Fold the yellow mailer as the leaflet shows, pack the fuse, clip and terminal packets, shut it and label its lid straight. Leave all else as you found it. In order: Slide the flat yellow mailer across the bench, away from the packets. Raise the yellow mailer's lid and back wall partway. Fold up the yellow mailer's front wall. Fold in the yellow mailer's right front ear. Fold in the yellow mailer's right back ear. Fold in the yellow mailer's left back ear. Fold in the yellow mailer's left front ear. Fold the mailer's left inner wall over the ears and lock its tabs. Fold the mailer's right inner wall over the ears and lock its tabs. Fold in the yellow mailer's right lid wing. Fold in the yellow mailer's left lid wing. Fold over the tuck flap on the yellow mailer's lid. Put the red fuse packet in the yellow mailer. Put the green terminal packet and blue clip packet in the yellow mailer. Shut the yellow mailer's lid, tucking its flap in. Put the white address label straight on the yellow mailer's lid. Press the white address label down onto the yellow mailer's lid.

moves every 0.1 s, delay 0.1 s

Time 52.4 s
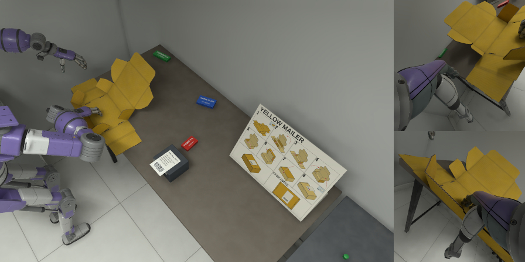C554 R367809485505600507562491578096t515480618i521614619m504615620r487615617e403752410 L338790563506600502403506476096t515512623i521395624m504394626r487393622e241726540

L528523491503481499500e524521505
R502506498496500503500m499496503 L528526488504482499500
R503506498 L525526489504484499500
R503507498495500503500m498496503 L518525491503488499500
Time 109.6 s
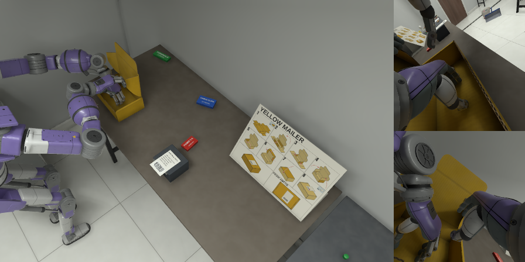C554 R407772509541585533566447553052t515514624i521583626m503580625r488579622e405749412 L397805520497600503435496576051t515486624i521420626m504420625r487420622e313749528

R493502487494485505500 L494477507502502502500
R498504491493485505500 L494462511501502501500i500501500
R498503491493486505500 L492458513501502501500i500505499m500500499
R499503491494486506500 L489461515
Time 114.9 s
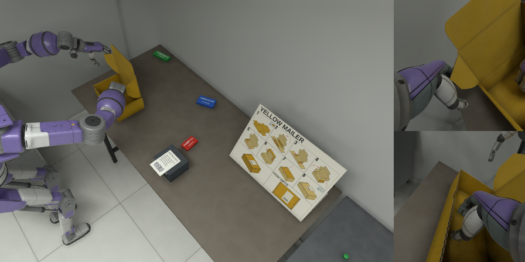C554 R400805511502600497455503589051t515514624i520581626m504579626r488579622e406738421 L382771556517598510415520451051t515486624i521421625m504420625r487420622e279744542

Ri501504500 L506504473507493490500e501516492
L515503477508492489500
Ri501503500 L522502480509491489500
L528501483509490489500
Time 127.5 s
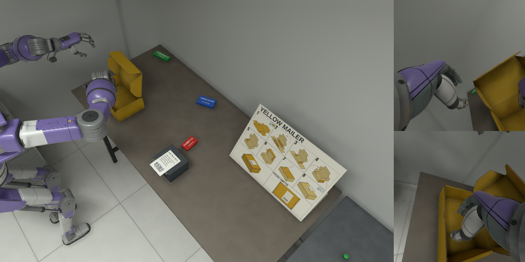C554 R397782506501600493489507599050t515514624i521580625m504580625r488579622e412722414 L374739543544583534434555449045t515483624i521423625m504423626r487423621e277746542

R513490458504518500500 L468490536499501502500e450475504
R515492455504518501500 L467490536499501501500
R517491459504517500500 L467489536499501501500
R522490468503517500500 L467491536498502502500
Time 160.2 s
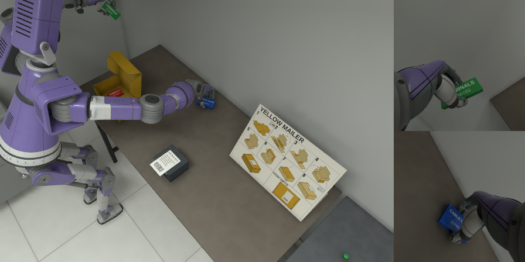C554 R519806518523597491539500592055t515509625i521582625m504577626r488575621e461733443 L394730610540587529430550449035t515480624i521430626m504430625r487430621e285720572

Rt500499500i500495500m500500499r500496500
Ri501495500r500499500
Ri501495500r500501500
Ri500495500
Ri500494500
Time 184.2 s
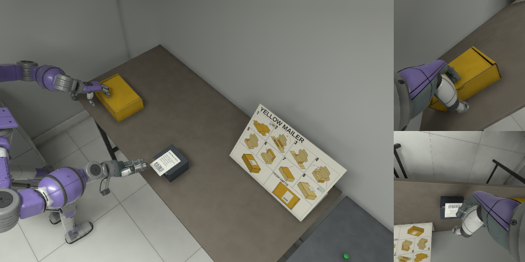C554 R453768397593510536476591534026t514526624i521567626m504567625r487568621e372703327 L385789505508600506422510438065t515491624i520412625m504411624r487414621e299760526

R493505492487488493500 Lm501506502
R493504492487488493500
R492505493487487494500
R492505494487487495500 Lm501507501
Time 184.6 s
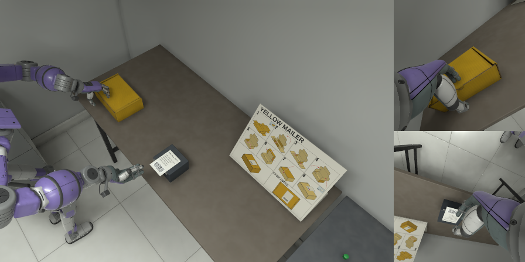C554 R449770395586510551482598512026t514526624i521567626m504567625r487568621e371698327 L385789505508599506422510438064t515491624i521413626m504411625r487414621e299760527

R492505495488487495500
R493504495490489495500 Li501503500m500507501
R495502496493492496500 Lm500508501
R498501498
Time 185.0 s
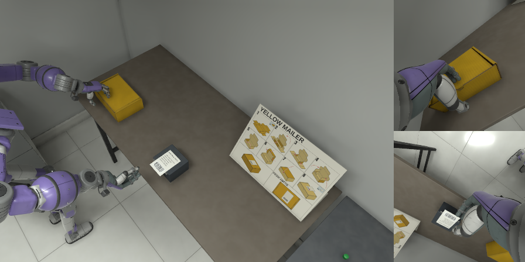C554 R446772393576513563489599493026t514526624i521567626m504567625r487568621e370693328 L385789505508599506422510438064t515491624i521414626m504412625r487414621e299760527

R499501500499499500500
Lm501509501
Li500502500
R501500500
R502503501 Lm501510501
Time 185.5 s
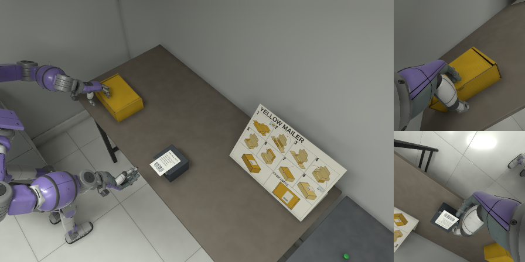C554 R445772392575514564489599491026t514526624i521567626m504567625r487568621e370692328 L385789505508599506422510438063t515491624i522414626m504412625r487414621e299760527

R509517507
R517532514 Li499501500
R521540518500499500500 Li499499500
R521538519 Li499498500m501511501
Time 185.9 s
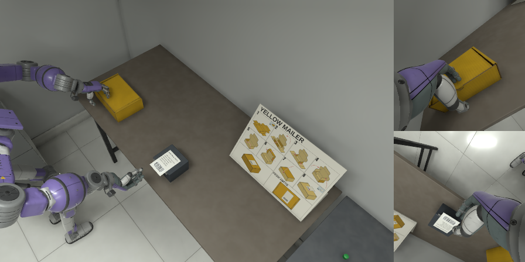C554 R450781396575514565489599491026t514526624i521567626m504567625r487568621e375699329 L385789505508599506422510438062t515491624i521416626m504412625r487414621e299760527

R520527519 Lm501511501
R520515518 Li500499500
R517507515
R514502511 Li500501500m501511500
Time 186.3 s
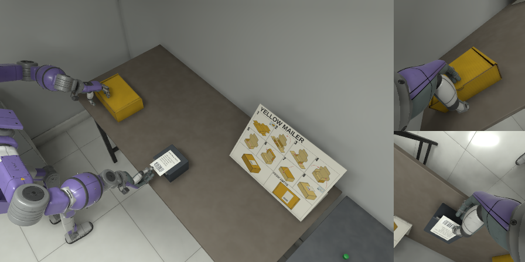C554 R458791404575514565490599491026t514526624i521567626m504567625r487568621e385711334 L385789505508599506422510438063t515491624i521414626m504412626r487414621e299760527

R508500506
R504500503 Lm501512500
hold
hold
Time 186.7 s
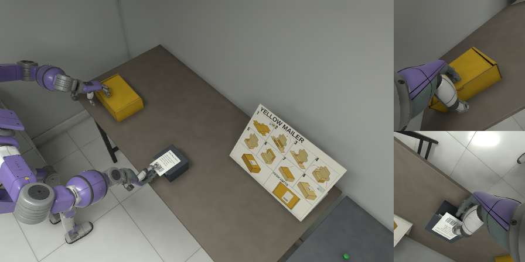C554 R461791406575514565489599491026t514526624i521567626m504567625r487568621e388714337 L385789506508599506422510438062t515491624i521415626m504413626r487414621e299760527

hold
Rt501506500i500494500m500495500r500496500
Lm500512499
Ri500494500m500495500r500495500
Rt500504500i500494500m500495500r500495500
Rt500504500i500494500m500495500
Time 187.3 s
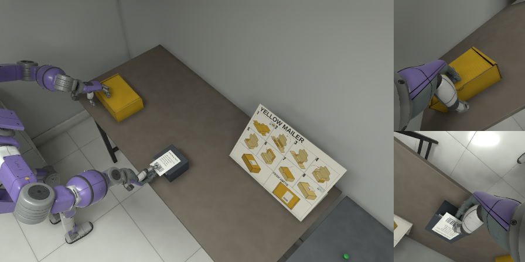C554 R461791406575514565489599491015t515531624i521562626m504562625r487564621e388714337 L385789505508599506422510438062t515491624i521415626m504414625r487414621e299760527

Rt500504500i500494500m500495500r500495500 Li501500500m501510500
Rt500504500i500494500m500495500r500495500 Li501501500m501509500
Rt500504500i500494500m500495500r500495500
Rt500504500m500494500r500495500 Lm500508501
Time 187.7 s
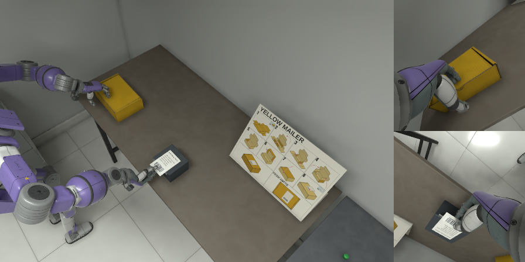C554 R461791406575514565490599491005t515536624i521555626m504557626r487558621e388714337 L385789505508599506422510438061t515491624i521414625m504416625r487414621e299760527

Rt500505500r500495500 Lm500507501
Rt500503500
Rt500506498i500493498m500499499r500493500 Lm500506501
Rt501512495i499489496m500497497
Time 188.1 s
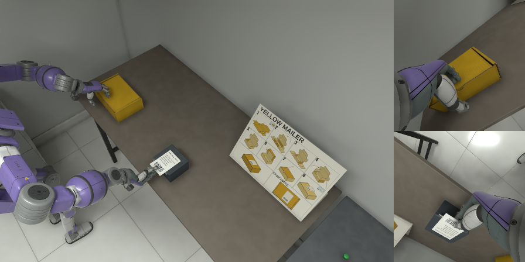C554 R461791406575514565490599491000t515538625i521552626m504552626r487553622e388714337 L385789505508599506422510438061t515491624i521414625m504416625r487414621e299760527

Rt501517493i499487495m500495497 Li501502500m500505501
R500497500i498489495 L498508499
R499490499t502517493i498488495 L498506499m501504502
R497484497 L498504499i500501500
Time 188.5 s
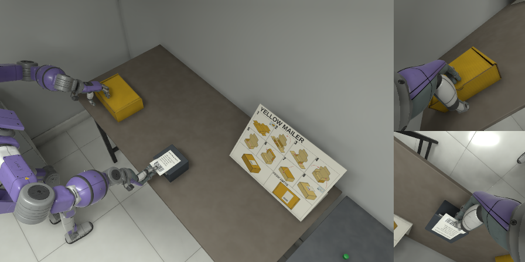C554 R461790406575514565489599491000t515539624i522549625m504551625r487547622e387714336 L385789505508600506422510438061t515491624i522415625m504416625r487414621e299760527

R495479496i499491496e491488493 L498502499m500503502
R494476495e488486491 L499501499i499499500m500503501
R493474494 L500499499
R491472492 L500498500
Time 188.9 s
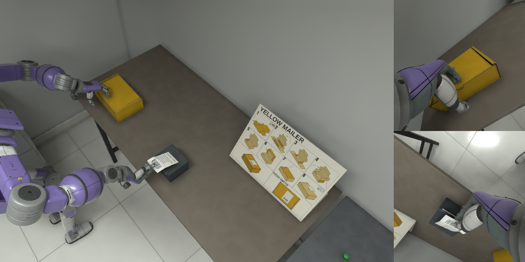C554 R459782405575514565489599491000t514539624i520548625m504551625r487547622e384709333 L384788505507600505422508438061t515491624i522416625m504415627r487414621e299759527

R489473491 L500496500m500501499
R491477492 L500496500m500498499
R494486495 L500497500m500497499
R498496498 Lm500497499
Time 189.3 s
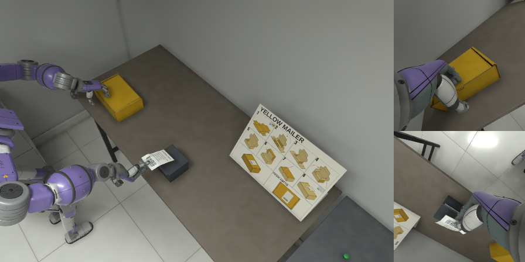C554 R455772401575514565489599491000t514539624i520548625m504551625r487547622e377699331 L384787505506600504422507438060t515491624i521415625m504418626r487414621e300759527

hold
hold
hold
R491501518499500501500 L501488503500501500500
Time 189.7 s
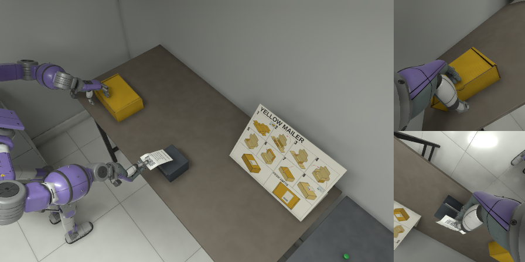C554 R454770401575514565489599491000t514539624i520548625m504551625r487547622e377697330 L384787505506600504422507438061t515491624i521415625m504415625r487414621e300759527

R482501536498500502500 L503477508500503500500
R478501546498501502500 L507478525501508499500
R478501546498501502500 L510487541502514497500e481482520
R478501545498501502500t503519493i500492497 L512490550502517496500e476480522
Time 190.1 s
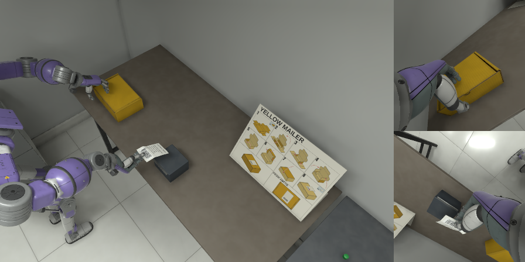C554 R449770412575517564487599489000t514539624i520548625m504551625r487547622e380703332 L386780509506600504419508442061t515491624i521415625m504415625r487414621e299755529

R478501545498500502500 L513491552501517496500
R479501544499500502500 L512493551501516498500
R479501544499500503500 L511495552500516500500
R480501544498501503500 L509498552499515502500
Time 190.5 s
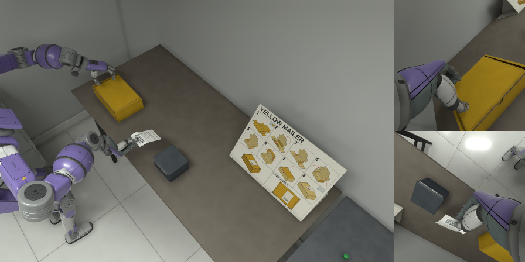C554 R439771431575521563484598487000t515539624i521549625m504551625r487547622e390715339 L391776530511599504407512464061t515491624i521415625m504415625r487414621e291747537

R478502545498501503500e527532540 L508499551499513503500
R479502544498500502500 L505500532500508502500
R479501543498500502500
R478501543498501502500
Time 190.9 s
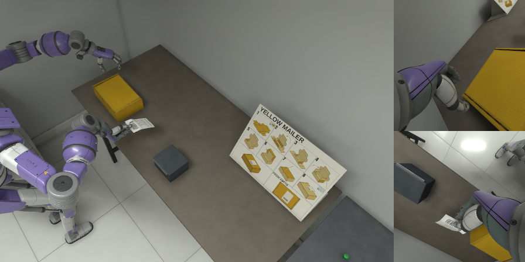C554 R431771450574525562481597484000t515539624i521549625m504551625r487547622e401728355 L395776549508600501402508481061t515491624i521415625m504415625r487414621e293741539

R478500545498501502500
R479502544498501502500
R479502544498500502500 L500501500
R478501544498500503500
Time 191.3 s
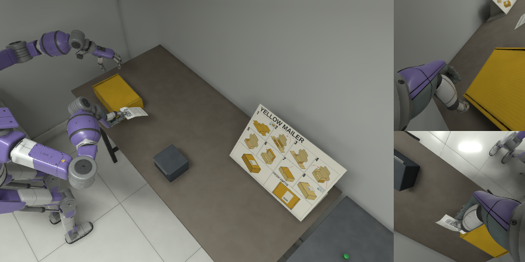C554 R422772469574529560477596481000t515539624i521549625m504551625r487547622e407739377 L395775549508600502402509482061t515491624i521415625m504415625r487414621e293741539

R478501544
R479501543498501502500
R478501544498501502500
R479501543498500503500
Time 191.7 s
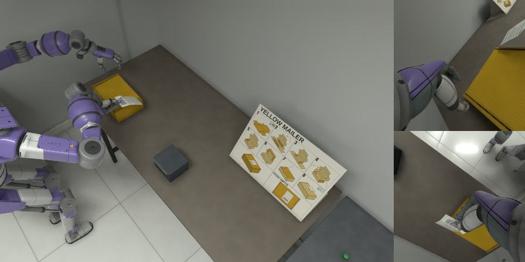C554 R412772487573533559474594479000t515539624i521549625m504551625r487547622e407744401 L395776549508600502402509482061t515491624i521415625m504415625r487414621e293741539

R479501543499500503500
R480501541499500502500
R481501538499500502500
R488500524499500501500
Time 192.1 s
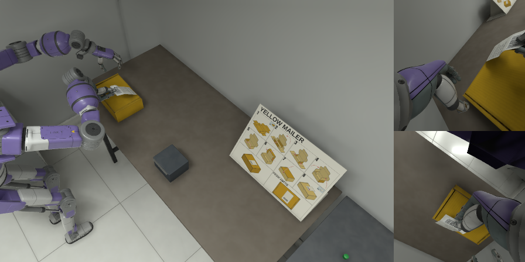C554 R404773506573538558471593477000t515539624i521549625m504551625r487547622e402745422 L395776549508600502402509482061t515491624i521415625m504415625r487414621e293741539

R494500512
hold
hold
hold
